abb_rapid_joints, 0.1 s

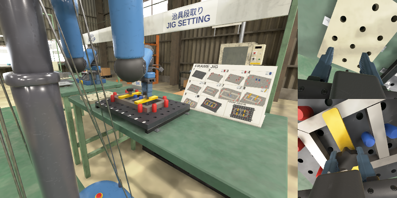R joints -35 -1 108 0 -107 -133, 361 -20 109, 0 0 -100, 21 98 0, 37. L joints 49 -3 112 0 -110 -34, 295 465 124, 0 0 -100, 27 -96 0, 54. Torso joints 796. Base. Camera -187 -556 306, 69 66 -29, 69 -72 0
T_ROB_R: MoveAbsJ [-35.1,-1.5,108.1,-0.3,-106.7,-133.0], vmax, fine, tool0;
T_ROB_R: g_MoveTo 37.1;
T_ROB_L: MoveAbsJ [49.1,-2.9,112.5,-0.1,-109.7,-33.7], vmax, fine, tool0;
T_ROB_L: g_MoveTo 54.1;
Set_torso [796.2];
Set_base [0.0,0.0,0.0];

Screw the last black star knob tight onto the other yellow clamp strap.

T_ROB_R: MoveAbsJ [-35.1,-1.4,108.2,-0.3,-106.8,-126.3], vmax, fine, tool0;
T_ROB_R: g_MoveTo 27.5;
T_ROB_L: MoveAbsJ [49.2,-2.9,112.4,-0.1,-109.7,-33.8], vmax, fine, tool0;
Set_base [0.0,0.2,0.0];
